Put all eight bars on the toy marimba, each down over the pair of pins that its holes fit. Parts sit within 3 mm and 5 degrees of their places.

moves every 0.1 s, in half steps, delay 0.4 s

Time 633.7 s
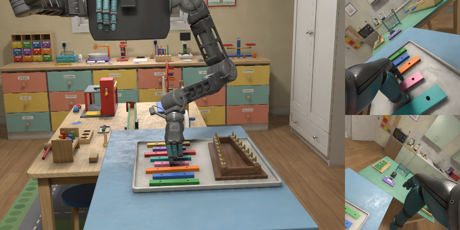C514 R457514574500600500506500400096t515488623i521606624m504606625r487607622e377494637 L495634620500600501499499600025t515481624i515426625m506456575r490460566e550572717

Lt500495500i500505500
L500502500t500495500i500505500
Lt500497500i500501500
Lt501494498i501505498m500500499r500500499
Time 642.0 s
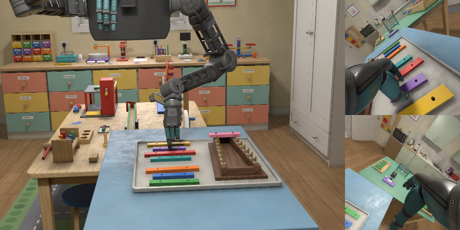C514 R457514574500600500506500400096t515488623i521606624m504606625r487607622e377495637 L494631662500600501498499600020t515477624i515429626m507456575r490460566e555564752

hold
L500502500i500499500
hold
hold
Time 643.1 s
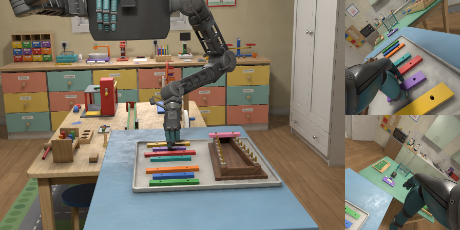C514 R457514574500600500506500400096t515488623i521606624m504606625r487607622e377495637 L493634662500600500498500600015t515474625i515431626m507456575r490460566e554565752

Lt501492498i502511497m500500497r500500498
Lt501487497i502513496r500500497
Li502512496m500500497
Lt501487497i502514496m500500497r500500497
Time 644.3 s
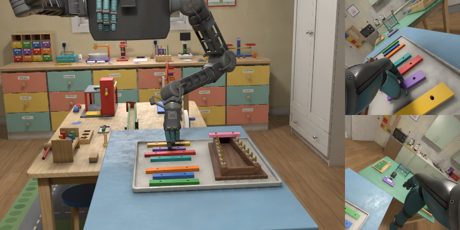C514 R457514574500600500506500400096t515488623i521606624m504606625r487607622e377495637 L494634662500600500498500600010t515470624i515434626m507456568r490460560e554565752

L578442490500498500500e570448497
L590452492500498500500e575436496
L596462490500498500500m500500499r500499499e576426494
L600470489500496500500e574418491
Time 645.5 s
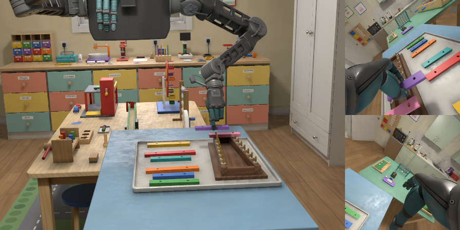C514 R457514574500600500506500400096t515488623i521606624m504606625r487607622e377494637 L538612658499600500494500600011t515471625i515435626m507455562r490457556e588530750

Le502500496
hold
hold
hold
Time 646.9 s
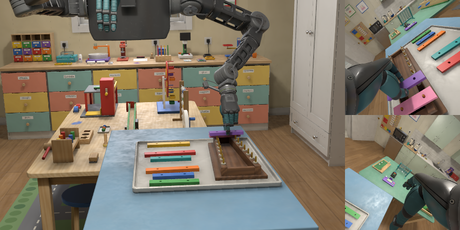C514 R457514574500600500506500400096t515488623i521606624m504606625r487607622e377495637 L548618657500600499493501600011t515471625i515435626m507455562r490457556e589526750

L500510500500498500500
L501510502
L501510502
L502510499
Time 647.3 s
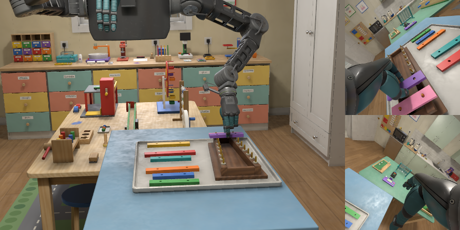C514 R457514574500600500506500400096t515488623i521606624m504606625r487607622e377495637 L548620657500600499493501600011t515471625i515435626m507455562r490457556e589528750

L500508500
hold
hold
L499502498t500491497i501510497
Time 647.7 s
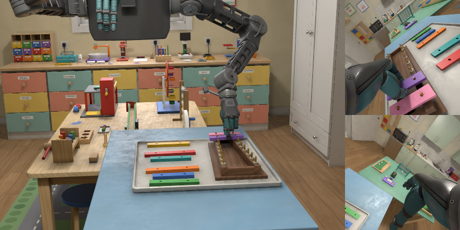C514 R457514574500600500506500400096t515488623i521606624m504606625r487607622e377495637 L548622657500600499492501600011t515471625i515435626m507455562r490457556e588530751

L500502497t500497499i500503499
L500492497t500501500i500499500
L498480497t500502500i500496500
L490460487t500505500i500495500
L479448473e518482471
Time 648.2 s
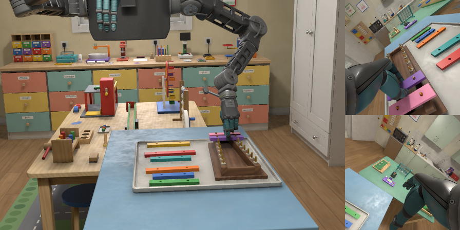C514 R457514574500600500506500400096t515488623i521606624m504606625r487607622e377495637 L548623657500600499493501600011t515471625i515435626m507455562r490457556e587531751

L464448452t500502500i500498500m500501503r500501502e510506454
L449460436m500502507r500501505e494544449
L441476427i500501500m499501509r500501505e471578446
L438492422r500501506
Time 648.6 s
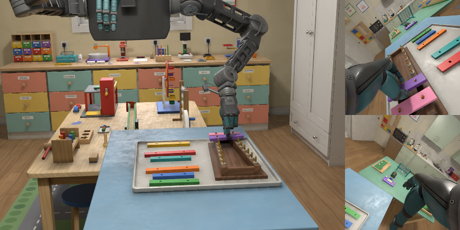C514 R457515574500600500506500400096t515488623i521606624m504606625r487607622e377495637 L548619656500600499492501600016t515474625i515431626m507455562r490457556e589529749

L438504422500502500500m500500504r500501505
L436510420r500501504
L436514420m500500502
L436520420500500500500r500500501
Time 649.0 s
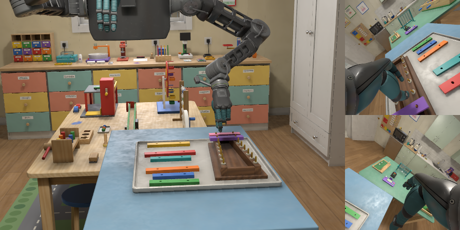C514 R457514574500600500506500400096t515488623i521606624m504606625r487607622e377494637 L536610641500600500493500600018t515476624i515430626m506457570r490459560e585542736

L439524423r500500501
L442528424m500499501
L442532424
L440536425500502500500
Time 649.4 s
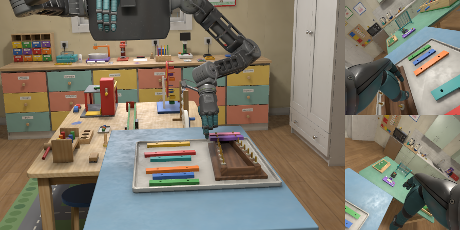C514 R457514574500600500506500400096t515488623i521606624m504606625r487607622e377494637 L524612626500600500494500600018t515476624i515430626m507457573r490460565e575556726

L441538427
L445542431
L455540444
L467536460
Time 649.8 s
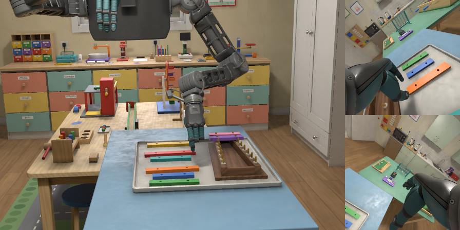C514 R457514574500600500506500400096t515488623i521606624m504606625r487607622e377494637 L511618609501600500494500600018t515476625i515430626m506456574r490460566e560566711

L484526479
L496514491
L502506499
hold
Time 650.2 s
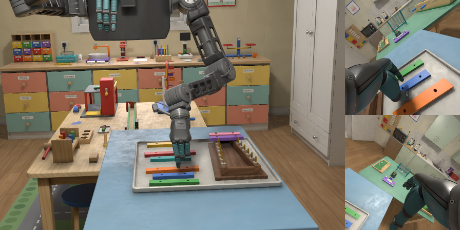C514 R457514574500600500506500400096t515488623i521606624m504606625r487607622e377494637 L499626595501600501495499600018t515476624i515430626m506456574r490460566e545569698

hold
hold
hold
L498502501t500502500i500499500
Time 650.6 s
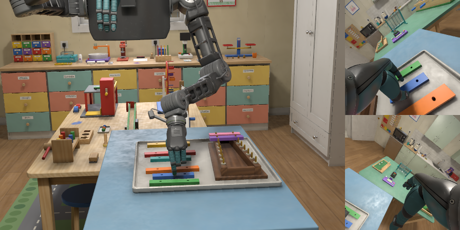C514 R457514574500600500506500400096t515488623i521606624m504606625r487607622e377494637 L497630592501600500495500600018t515476624i515430626m506456574r490460566e542570695

L497506502500500503500
L497510502
L498510501
L500508500
L500508500
L500508500
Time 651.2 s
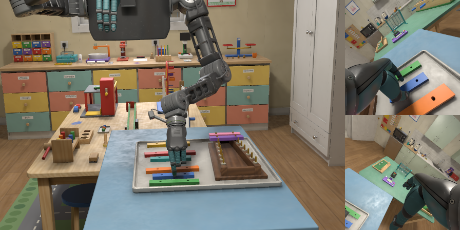C514 R457514574500600500506500400096t515488623i521606624m504606625r487607622e377495637 L497630592500600500495500600020t514477625i515429626m506456574r490460566e542570695

L500508500
L500506500
hold
hold
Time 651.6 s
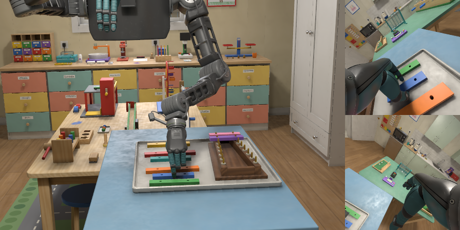C514 R457514574500600500506500400096t515488623i521606624m504606625r487607622e377495637 L497632592499600500495500600020t514478625i515429626m506456574r490460566e541570696

hold
Lt501494500i500507500
L499500498
L499502498500500497500t500494500i500507500
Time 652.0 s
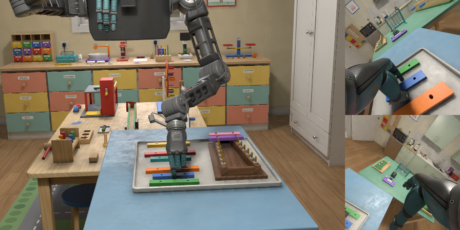C514 R457514574500600500506500400096t515488623i521606624m504606625r487607622e377495637 L497634592499600500495500600020t514478625i515429626m506456574r490460566e541570696

Lt500495500i501507500
L500500500500500500500t500496499i500505499
L501498502t501492498i501509497m500500498r500500498
L502486503t501488496i502512495m500500497r500500497
L505468506m500500497e520494503
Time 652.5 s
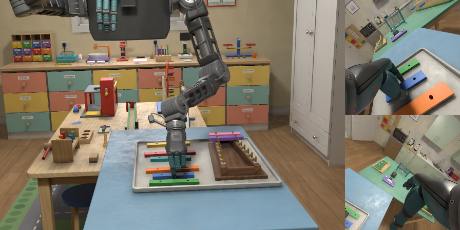C514 R457514574500600500506500400096t515488623i521606624m504606625r487607622e377495637 L496634592501600500495500600013t515473625i515435626m506456574r490460566e540570695

L518450517t501486497i502512497m500500497r500500497
L530440530t501487497m500500497r500500497
L546442548m500500497
L558446559m500500497r500500497
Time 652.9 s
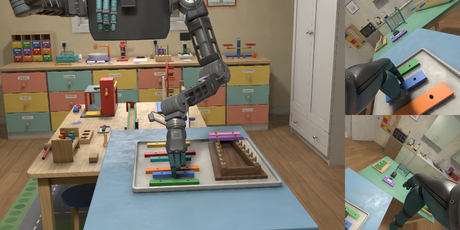C514 R457514574500600500506500400096t515488623i521606624m504606625r487607622e377495637 L497632593500600500495500600011t515473624i515437625m506456572r490460564e541570696

L565456566
L567464567m500500497r500499497
L566472570
L567476572m500500497r500499498
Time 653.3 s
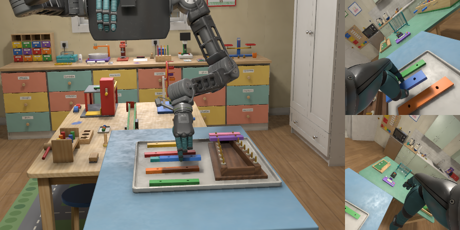C514 R457514574500600500506500400096t515488623i521606624m504606625r487607622e377494637 L504620600500600500495500600011t515472624i515436626m507456568r490460560e550568701

L570482572502498499500e573444565
L572488571
L572494571m500499499r499499499
L570498572500500500500
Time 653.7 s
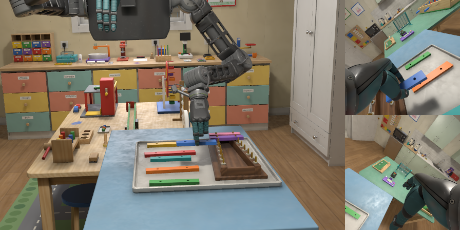C514 R457514574500600500506500400096t515488623i521606624m504606625r487607622e377494637 L519612615500600500495500600011t515472624i515436626m507456565r490459557e565563715

L569504573
L566512570
L554520557
L538526539
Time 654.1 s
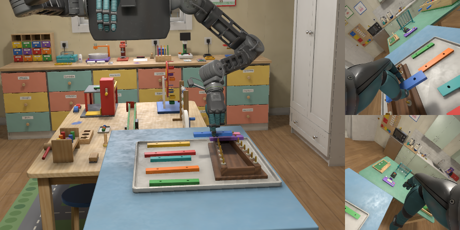C514 R457514574500600500506500400096t515488623i521606624m504606625r487607622e377494637 L534610631500600500494500600011t515472624i515436626m507455563r490458556e580549729

L520522520
L509514508
L501506502
hold
